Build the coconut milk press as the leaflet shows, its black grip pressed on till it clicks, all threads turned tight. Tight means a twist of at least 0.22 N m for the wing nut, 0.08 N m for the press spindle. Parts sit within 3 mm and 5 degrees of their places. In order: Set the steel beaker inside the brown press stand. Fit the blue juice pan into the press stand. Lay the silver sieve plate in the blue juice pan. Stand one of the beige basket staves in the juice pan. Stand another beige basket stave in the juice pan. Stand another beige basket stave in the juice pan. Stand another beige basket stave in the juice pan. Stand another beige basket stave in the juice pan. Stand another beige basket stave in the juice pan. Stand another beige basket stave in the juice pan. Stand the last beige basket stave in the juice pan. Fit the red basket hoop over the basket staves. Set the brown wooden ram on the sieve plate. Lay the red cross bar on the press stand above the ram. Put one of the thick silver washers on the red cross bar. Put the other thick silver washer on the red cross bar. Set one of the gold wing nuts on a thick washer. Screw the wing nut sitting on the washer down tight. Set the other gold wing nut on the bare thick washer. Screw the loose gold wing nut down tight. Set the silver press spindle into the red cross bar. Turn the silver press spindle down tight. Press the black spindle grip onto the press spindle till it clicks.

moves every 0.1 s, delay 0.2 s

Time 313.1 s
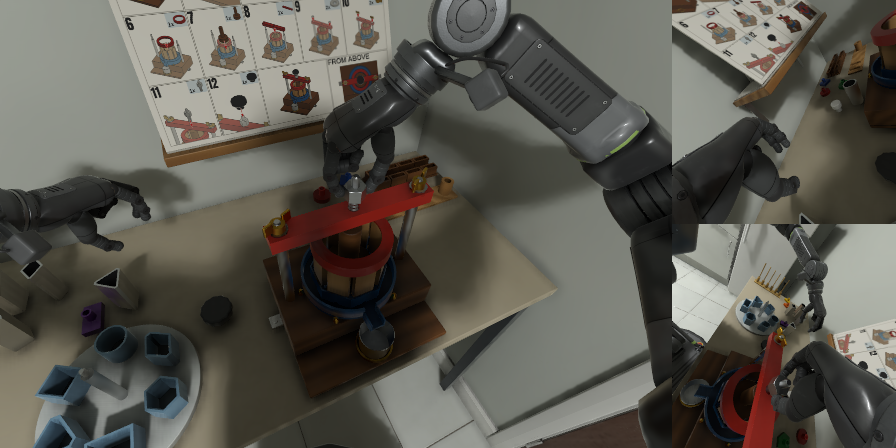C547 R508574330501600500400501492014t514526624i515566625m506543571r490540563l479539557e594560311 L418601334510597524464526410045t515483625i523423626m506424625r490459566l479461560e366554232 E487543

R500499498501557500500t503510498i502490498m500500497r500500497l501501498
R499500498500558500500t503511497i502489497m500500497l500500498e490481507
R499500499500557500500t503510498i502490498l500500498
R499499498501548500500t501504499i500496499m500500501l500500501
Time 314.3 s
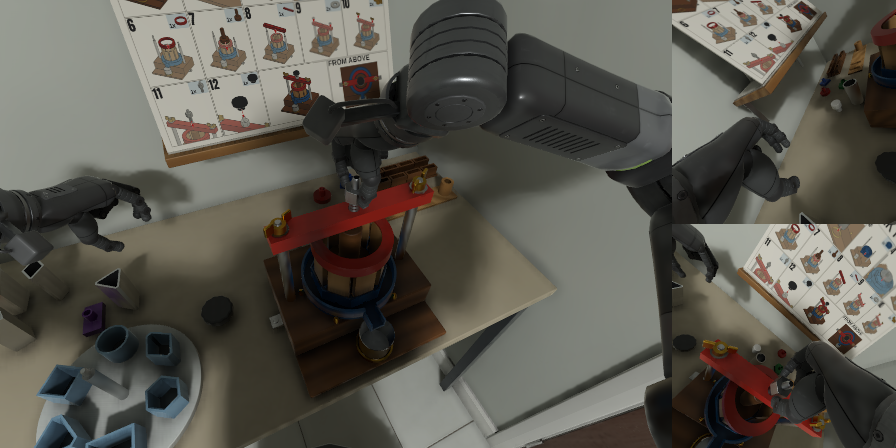C547 R508575330501600500446500584019t513523624i515570625m506544567r491540560l479541554e595552311 L418602334510597524464526410045t515483625i523423626m506424625r490459566l479461560e366554233 E487543

R501499500500443501500t501500500
R501499500500443501500m500501503r500500502l501499502
R500499500500443500500m500500502l500500502e480508512
R500499499500443500500m500500502r500500502
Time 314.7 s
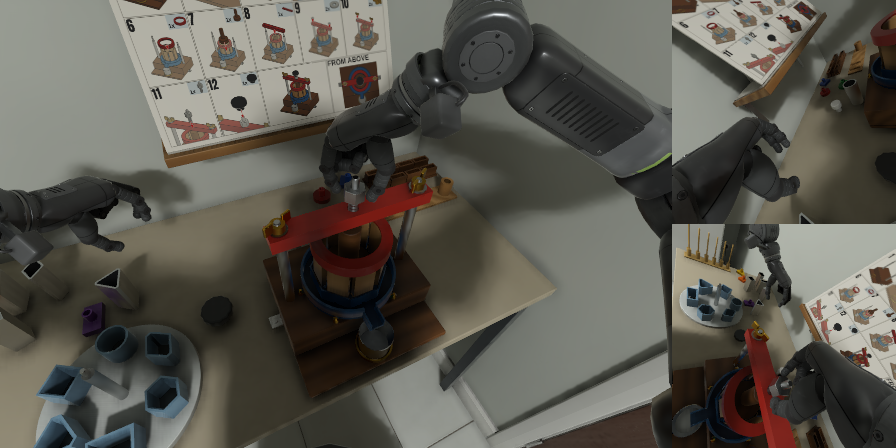C547 R508575330500600500403500524021t514522624i515572625m506544571r491540562l478539558e600558308 L418601334510597524464526410045t515483625i523423626m506424625r490459566l479461560e366554233 E487543

R500499499500443500500t501501500i500498500m500499503r499500503l500500501
R500499499501452501500t501504500i500495500
R500500499501464500500i500495500
R501499499501480500500t500499500i500494500
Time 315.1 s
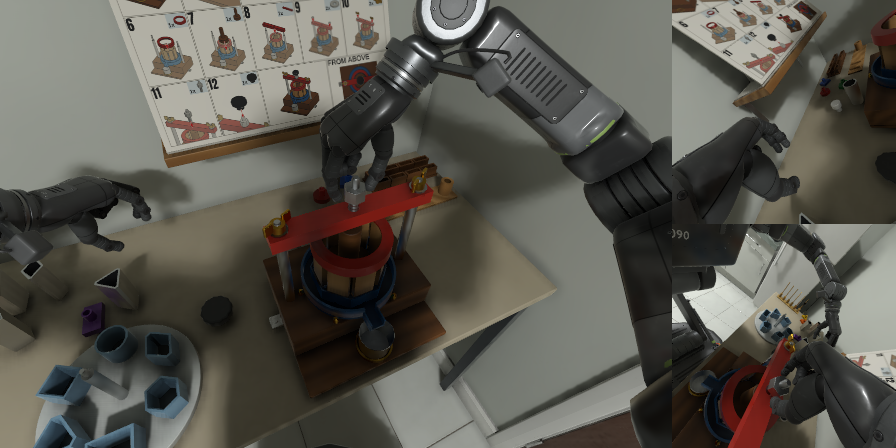C547 R508575330500600500413500450020t515522624i515571626m506543574r490540565l478539559e590561313 L418601334510597524464526410045t515483625i523423626m506424625r490459566l479461560e366554233 E487543

Rt500502500i500497499m500500499
R502499499t500505499i501495498m500500497r500501498l500500498
R502499499500500500500t500505499i501497498r500500497l501500497
Rt501506499i501495499m500500497
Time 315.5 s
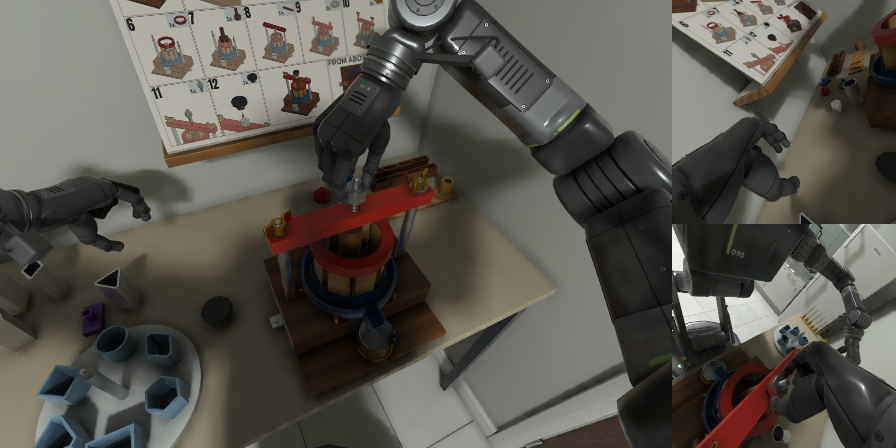C547 R508575330500600500428500430016t515523624i515566625m506543574r490540566l479539560e582561317 L418601334510597524464526410045t515483625i523423626m506424625r490459566l479461560e366554232 E487543

R501499499500501500500i500494499m500500497r500500497l501501497
R501499499500504500500m500500497r500500497
R501499499500512499500m500500497l500500498
R502499499500527500500t501506499m500500497r500501498l500500498e523497491
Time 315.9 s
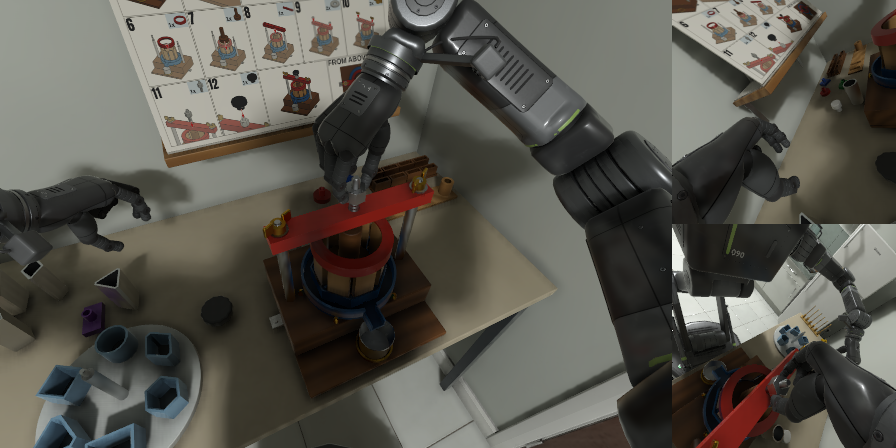C547 R508575330500600500428500431015t515525624i515566625m506543570r490540562l479540556e582561316 L418601334510597524464526410045t515483625i523423626m506424625r490459566l479461560e366554232 E487543

R502500499500542500500i501494499m500500497r500501498
R502500499500551500500t501508499i501494499l500501498
R501500499500555500500t501508498i501492498m500501498r500501498
R501500499500557501500t502509498i502490498m500501498r500501498l500501498
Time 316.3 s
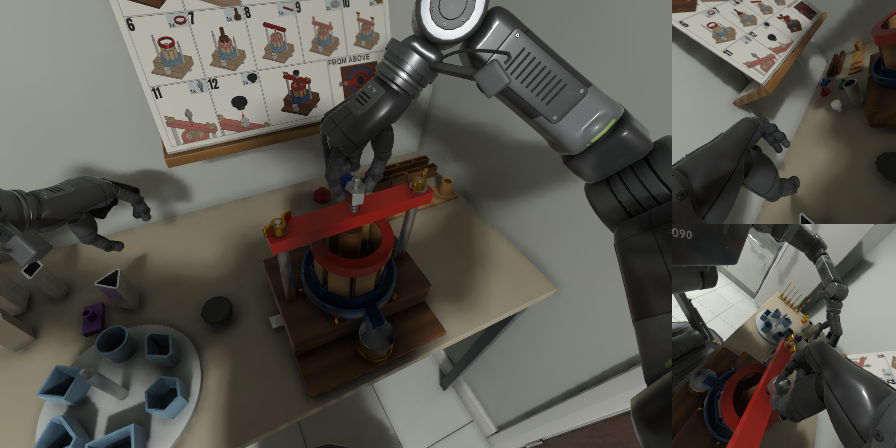C547 R508575330501600500406501465014t515525624i515566625m507543566r490541559l478540554e590560313 L418601334510597524464526410045t515483625i523423626m506424625r490459566l479461560e366554232 E487543

R501500498501557501500t502510498i502489497m500501498
R500500498501557500500t502511498m500501498r500501498l500501499
R500500498500557500500i501488497
R499500498500557500500t503511498r500501499e483481511
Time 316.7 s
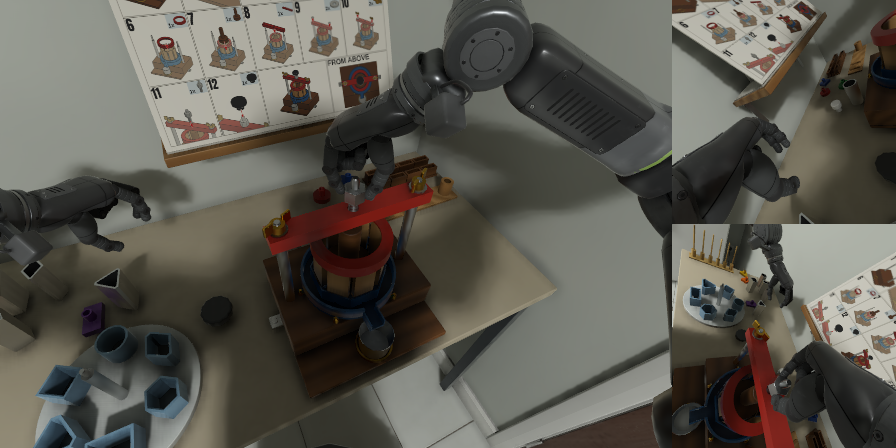C547 R508575330500600500408500539014t514526624i515566625m507544564r490542557l478541552e601558308 L418601334510597524464526410045t515483625i523423626m506424625r490459566l479461560e366554233 E487543

R500500498500553500500t502507499i501493499
R499499498501543500500t501501500i501499500
R499499498501528500500t500499500i501500500r500499501
R499499498501511500500t500498500i500501500
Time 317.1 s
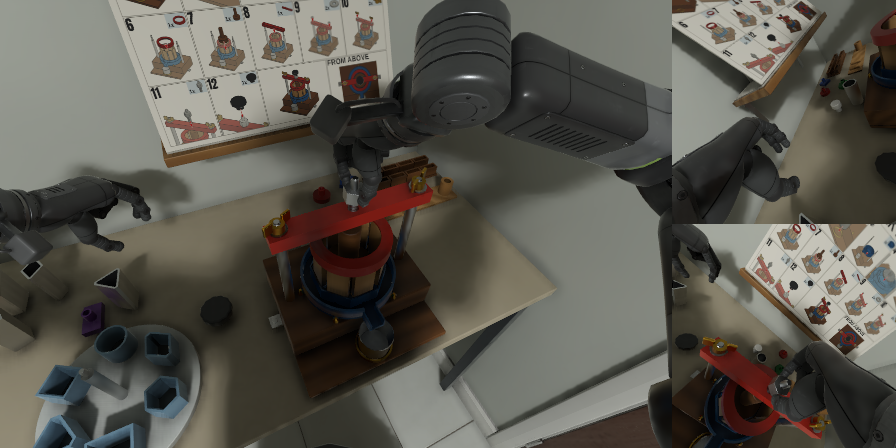C547 R508575330500600499458500591014t514526624i515566626m507545563r490542556l478542551e596551310 L418601334510597524464526410045t515483625i523423626m506424625r490459566l479461560e366554233 E487543

R500499499500493499500t501498500i500502500
R501500499500474499500t501497500i500503500
R502500499500458499500
R502499499500448500500t500499500i500503500m500499503r500500502l500499502
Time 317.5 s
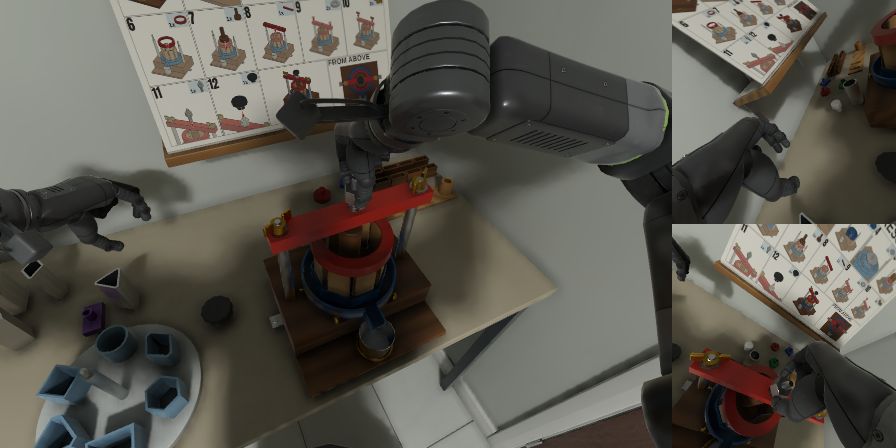C547 R508575330500600500466500594018t514524624i515568626m507545563r490541557l478542551e592549313 L418601334510597524464526410045t515483625i523423626m506424625r490459566l479461560e366554233 E487543

R502498499500445501500t501500500m500499506r500500504e520513487
R501499500500444501500r500499503l501498505
R501499500500443501500t501500500m500500506r500497504l501499504
R500499500500442500500m500500506r500498504l500500503
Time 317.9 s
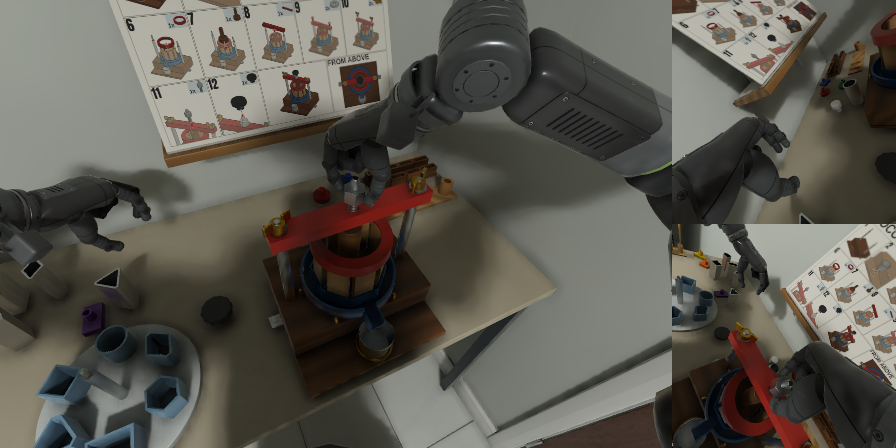C547 R508576330501600500414501551020t514522624i515571626m507544567r490541560l478541553e600555308 L418601334510597524464526410045t515483625i523423626m506424625r490459566l479461560e366554233 E487543

R500499500500443500500l500500502
R500499499500443500500l500500502
R500499499500447500500t500504500i499495500r500501503l501499503
R501499498500458500500t500505500r500501502
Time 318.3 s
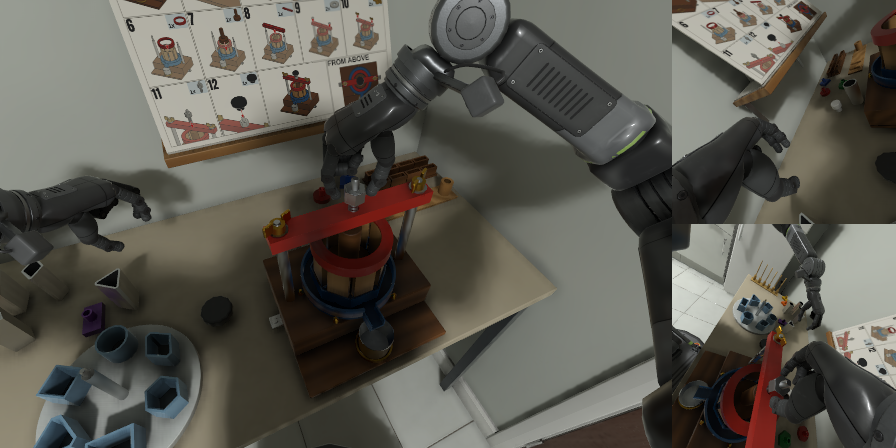C547 R508576330501600500403501477020t515522624i515571626m507544573r490539564l478540557e596559310 L418602334510597524464526410045t515483625i523423626m506424625r490459566l479461560e366554233 E487543

R501499498500473500500i500494500
R501499499500489500500t500503499i501497499
R501499499501507500500t500506498i501494498m500500498r500501498l500500498e506497498
R501500499501526500500t500505499i500496499m500500497r500500497
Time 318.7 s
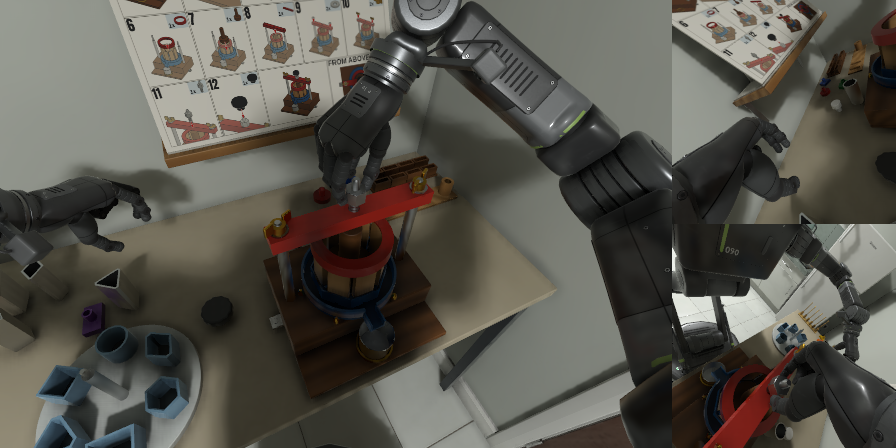C547 R508575330500600500427500432016t515524625i515567626m507544574r490540566l479539560e584561316 L418602334510597524464526410045t515483625i523423626m506424625r490459566l479461560e366554232 E487543

R502499499500542500500t500506499i500495499l501500497
R502499499500552500500t501506499m500500497r500500497l501500497
R501499499500556500500t502507499i501494499m500500497r500500497e536491481
R501499499501557501500t502508499i501493498m500500497l500500498
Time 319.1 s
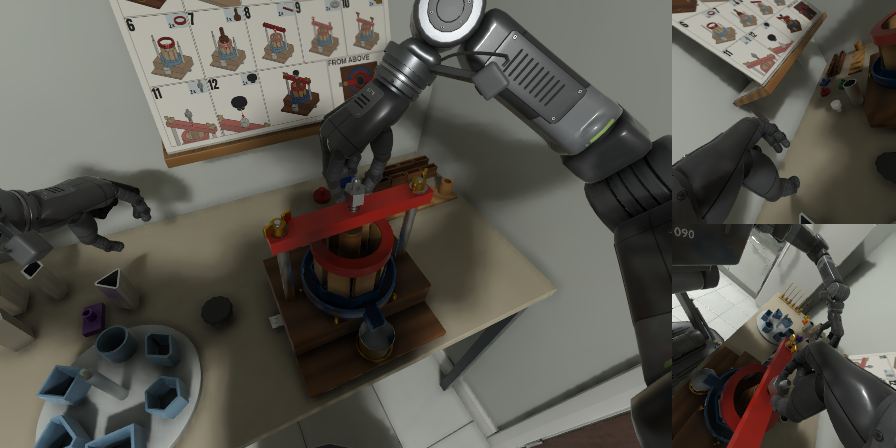C547 R508576330501600500406501465015t514525624i515566625m507544571r491540563l479539557e590560313 L418601334510597524464526410045t515483625i523423626m506424625r490459566l479461560e366554232 E487543

R501499499501557501500t502509498i501492498m500500497r500500497l500500498
R500500498501557501500t502510498i501490498m500500497l500500498
R499500498500557500500i502489497m500500497r499501497l500501498
R499499498500557500500t503511498i502487497m500500497l500501498
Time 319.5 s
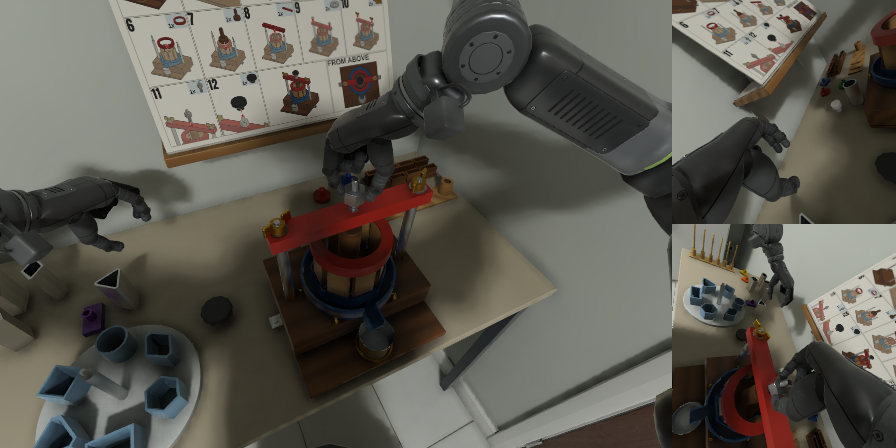C547 R508576330501600500408501539014t514526624i515567625m507544567r491540560l479539555e601556307 L418601334510597524464526410045t515483625i523423626m506424625r490459566l479461560e366554233 E487543

R499499499500552500500t502507499i501492498m500500499r500500499l500500499
R499499499501542500500t501501500i500499500m500500501r501499501l500499501
R499499498501528500500t500499500i500501500m500500502e480487510
R500499498501511499500t501499500i500502500r500500501
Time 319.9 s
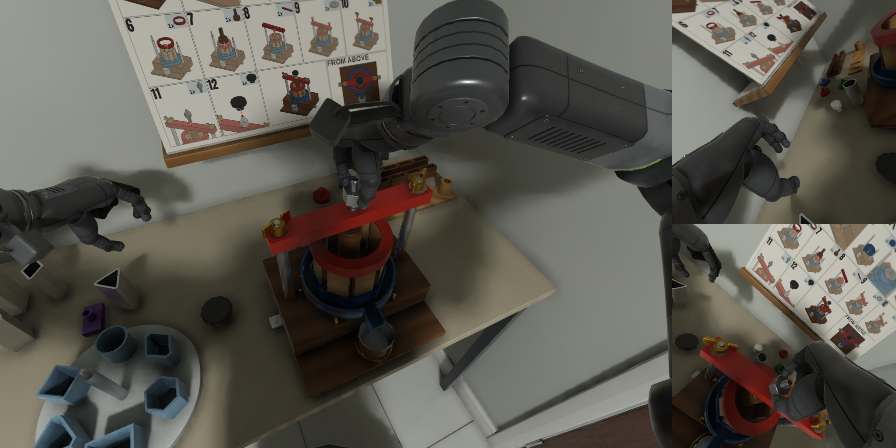C547 R508576330500600499458501591014t514526624i515566625m507544564r490540558l479540553e596551310 L418602334510597524464526410045t515483625i523423626m506424625r490459566l479461560e366554233 E487543

R501499499500493499500t501498500i500503500
R501500499500474499500t501497500i500503500
R502500500500458500500i500503500
R502499499500448500500t500499500i500503500m500500503r500500502l501500502
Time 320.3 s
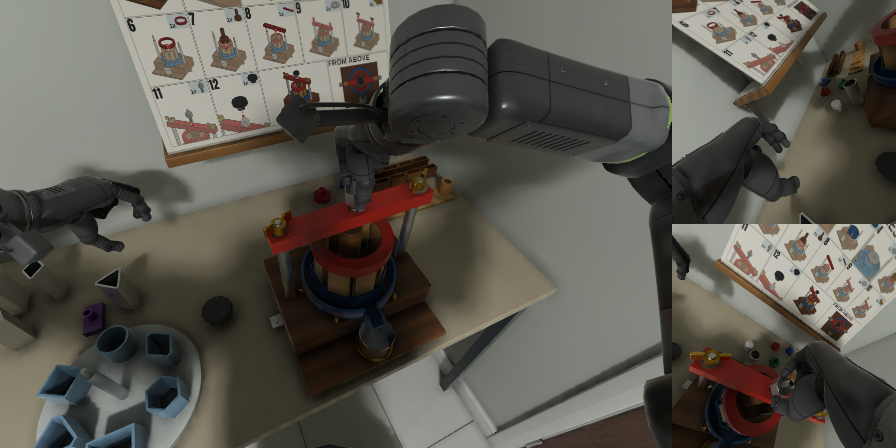C547 R508576330500600500466500594018t514524624i515569625m507544566r491540559l478539554e592548312 L418602334510597524464526410045t515483625i523423626m506424625r490459566l479461560e366554233 E487543

R502499500500445500500m500499505r500500503l501500504
R501499499500444501500i500501500m499500506r500500503
R501499500500444501500m499500505l500500503
R501499500500443501500t501500500m500500502r500500502
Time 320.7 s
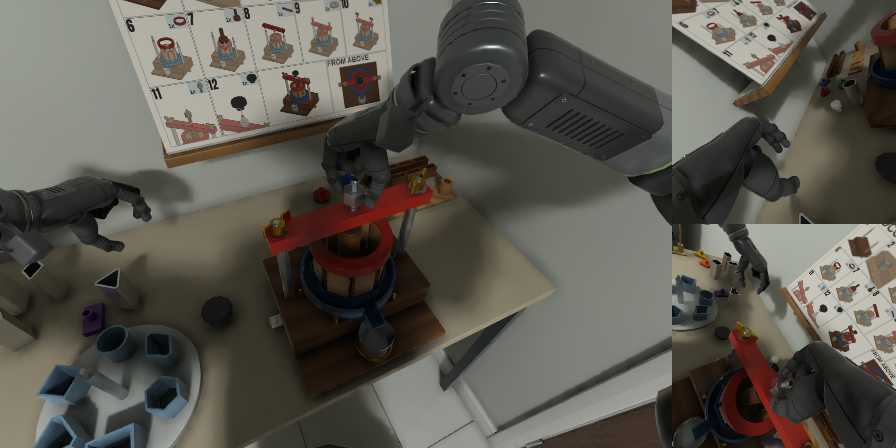C547 R508576330501600500414501550021t514522624i515572625m507543570r491540561l479539556e601554308 L418601334510597524464526410045t515483625i523423626m506424625r490459566l479461560e366554233 E487543

R500499500500443500500m500500502l500500502
R500499499500443500500r499500502
R500499498500447500500t500505500i500495500r499500503
R500499498500457500500e469499514
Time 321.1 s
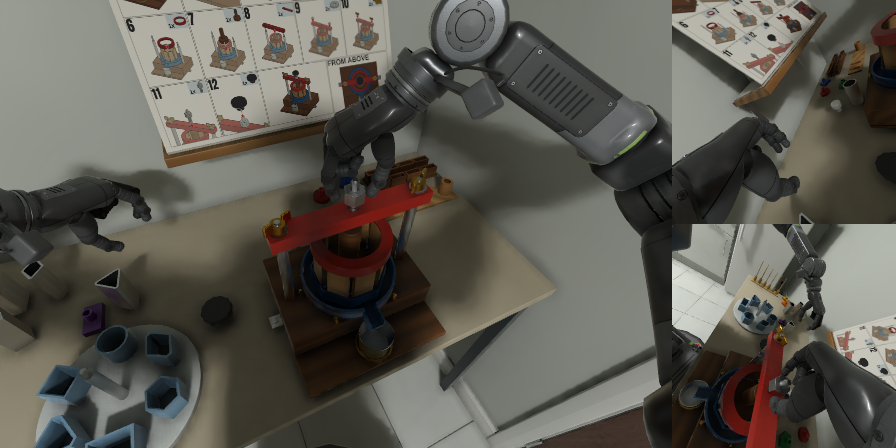C547 R508576330500600500403500477021t515522624i515572625m506543573r491540564l479539559e596559310 L418602334510597524464526410045t515483625i523423626m506424625r490459566l479461560e366554233 E487543

R501499499500472500500t499500500i500494500
R501499499501486500500t500502500i500498500
Rt501506499i501495499m500500499r500501499l500500499
R501499499t501511498i501491498m500500497r500500497l500500497
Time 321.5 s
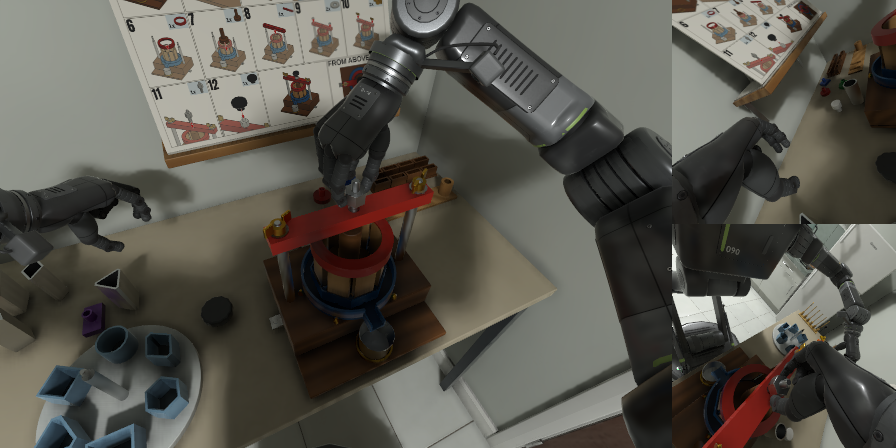C547 R508576330500600499427500431017t515524625i515568626m506543574r490540566l479539560e585560316 L418602334510597524464526410045t515483625i523423626m506424625r490459566l479461560e366554233 E487543

Rt501508498i501493498l501500497
Rt501508498m500500497r500500497
Rm500500497r500500497l501501498
Rm500500497l500500498
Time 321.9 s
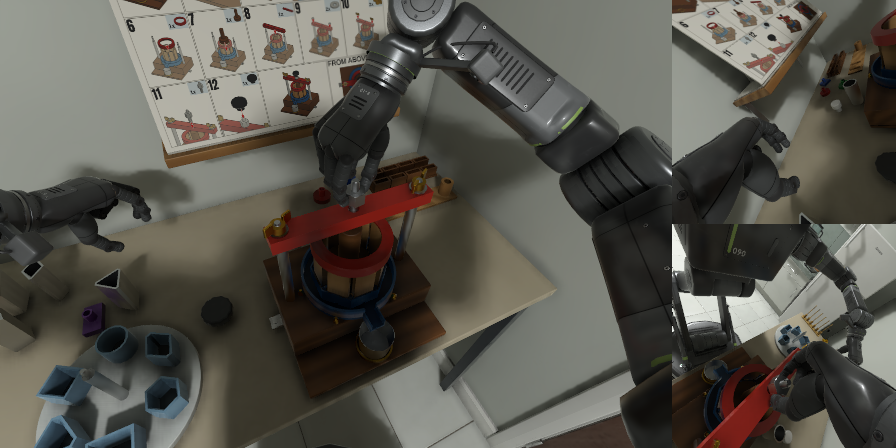C547 R508576330500600500429500430014t515526624i516566625m506544571r490540563l479539557e583560316 L418602334510597524464526410045t515483625i523423626m506424625r490459566l479461560e366554233 E487543

R502499498m500500497r500500497l500500498
Ri501493499m500500497r500500497l500500498
Rm500500497l500501498
Rt502509498i501492498m500500497r500501498l500501498
Rt502511498i501491498m500501498r500501498
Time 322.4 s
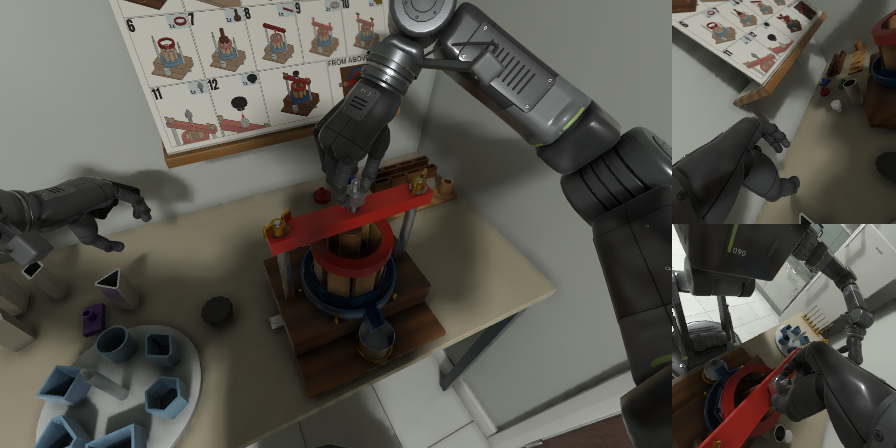C547 R508576330500600500429500430014t515526624i516566625m506544567r490540560l479540554e584560316 L418602334510597524464526410045t515483625i523423626m506424625r490459566l479461560e366554232 E487543

Rt502513497i501489497m500501498l500501498
R501499499500502500500r500501499
R501499500500506500500r500501499l500501499
R501499500500520500500
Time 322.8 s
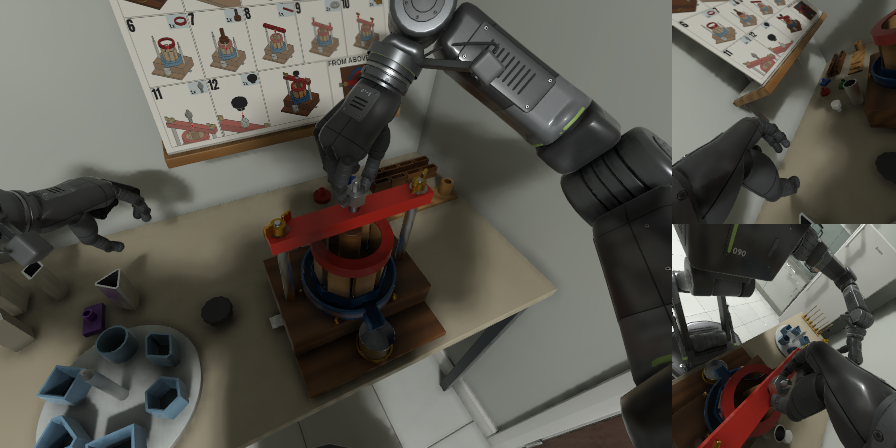C547 R508576330500600500429500430014t514526624i515565625m506545564r490541557l478541552e584560316 L418602334510597524464526410045t515483625i523423626m506424625r490459566l479461560e366554232 E487543

R501499500500535500500
R501499499500548500500r500501499
R501499499500554500500e537492481
R501499499500556501500
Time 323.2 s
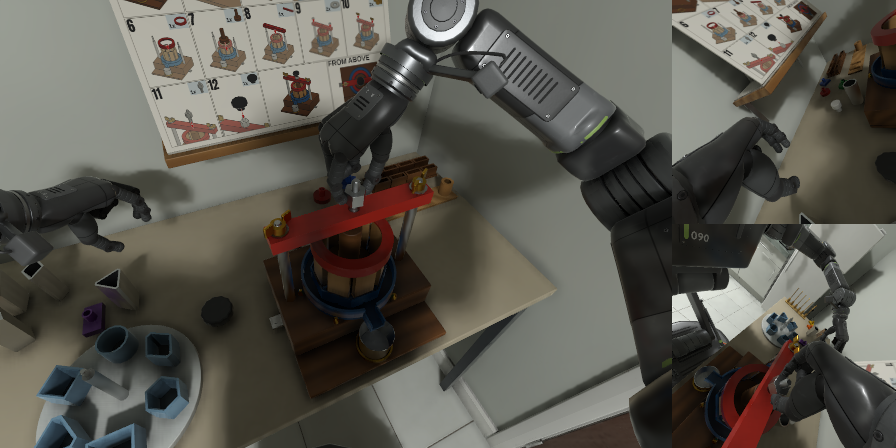C547 R508576330501600500410501457014t515526624i515565625m506545563r490541557l478542551e589560314 L418602334510597524464526410045t515483625i523423626m506424625r490459566l479461560e366554233 E487543

R501499499501556501500
R500499498501557500500
R500499498500558500500
R500499498500557500500
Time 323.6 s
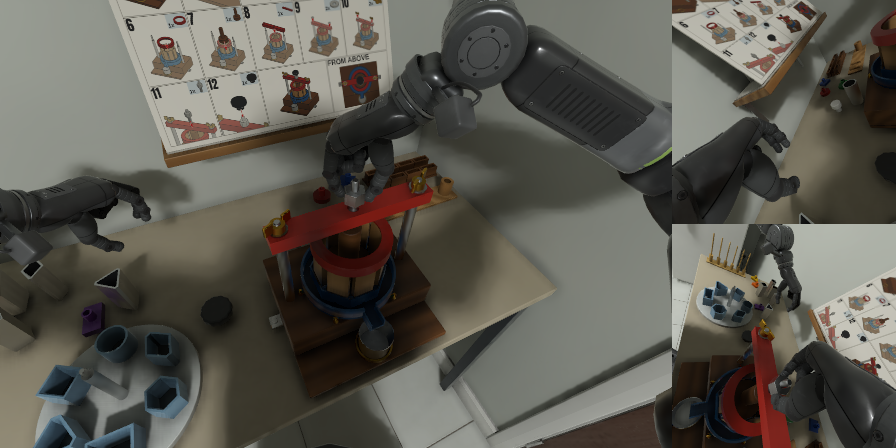C547 R508576330500600500405500530013t515527624i515566625m506545563r490542556l478542551e601556307 L418601334510597524464526410045t515483625i523423626m506424625r490459566l479461560e366554233 E487543

R500499499500556500500t502510498i501490498r499501500
R499499499501547500500t501504499i501496499r500501500
R499499499501536500500t500499500i501500500r500499500e475485513
R500499499500519499500t500499500i500501500r500499500
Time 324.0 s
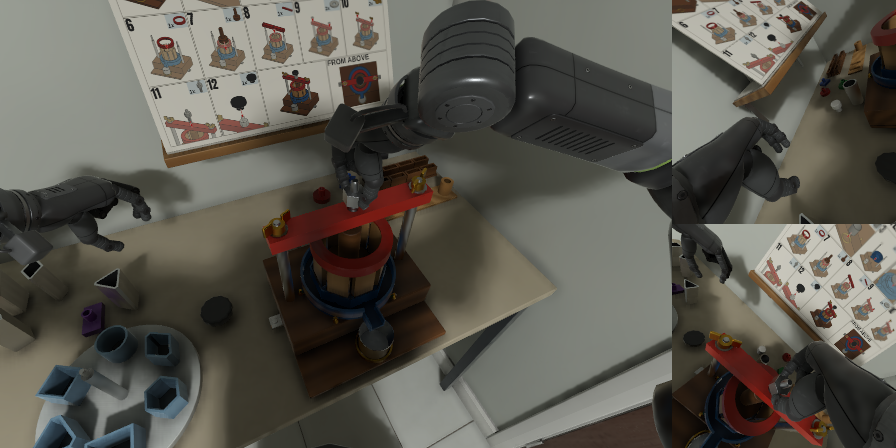C547 R508577330500600499452500588014t514527624i515566625m506545563r490543556l478542551e598551309 L418601334510597524464526410045t515483625i523423626m506424625r490459566l479461560e366554233 E487543

R500498499500504499500t501498500i500502500
R501499499500483499500t501498500i499503500
R501499499500465500500t501497500i500504500
R502500499500452500500m500500501
